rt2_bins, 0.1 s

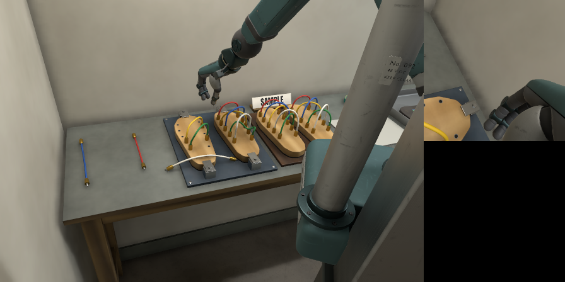R 381 485 123, 3 -1 -100, 54 84 0, 22, tips 15 28 125, 21 65 126, 4 65 126. Base. Camera -436 279 612, 77 18 -61, 27 -96 6

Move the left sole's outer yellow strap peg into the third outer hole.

0 128 128 128 128 128 128 195 128 128 128 128 128 128 128 128 128 128 128 128
